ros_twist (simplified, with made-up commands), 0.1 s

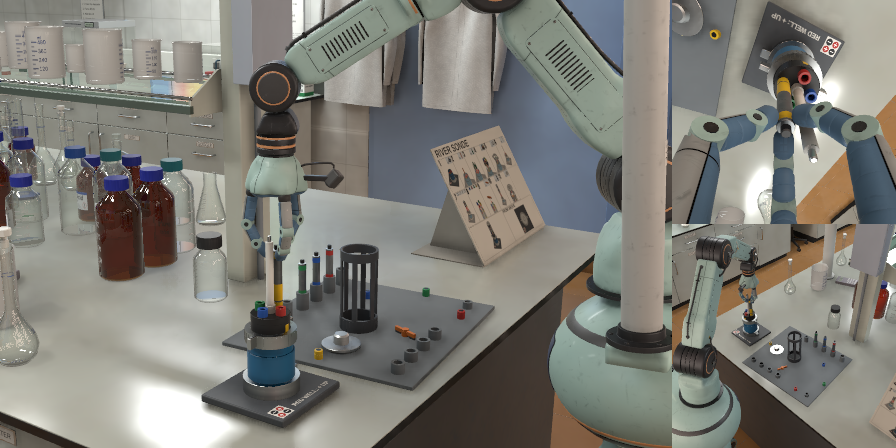R 465 280 1043, -1 2 -100, 9 100 2, 14, tips 0 -14 147, 14 8 146, -13 7 146. Base. Camera -303 1311 1446, 52 -81 -27, -84 -54 1

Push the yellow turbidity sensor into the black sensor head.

twist: {linear: {x: -0.004, y: 0.008, z: 0.071}, angular: {x: 0.00, y: 0.00, z: 0.00}}
gripper: {position: 0.024}
thumb: {thumb_x: 0.000, thumb_y: -0.032, thumb_z: -0.001}
index: {index_x: 0.018, index_y: 0.007, index_z: 0.009}
middle: {middle_x: -0.019, middle_y: 0.016, middle_z: 0.008}
cmd_vel: {linear: {x: 0.000, y: 0.000}, angular: {z: 0.00}}
